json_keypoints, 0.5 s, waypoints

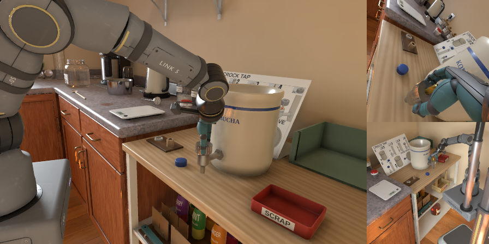R 530 18 956, 0 -1 -100, 51 86 -1, 51, tips 13 8 105, 20 71 106, 5 71 105. Base. Camera 257 -519 1203, 35 89 -28, 93 -35 3
{"arm": {"points": [530.6, 18.8, 1075.8, 512.3, -12.5, 956.0, 548.4, 48.5, 955.5], "thumb": [12.8, 7.7, 104.5], "index": [19.9, 71.0, 105.5], "middle": [5.3, 71.1, 105.3]}, "base": [0.0, 0.0, 0.000]}

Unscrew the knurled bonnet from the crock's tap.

{"arm": {"points": [528.9, 17.7, 1074.2, 494.1, 15.3, 954.4, 562.8, 18.5, 954.1], "thumb": [12.7, 8.8, 104.5], "index": [19.6, 69.8, 105.5], "middle": [5.3, 69.4, 105.6]}, "base": [-0.1, 0.1, 0.000]}
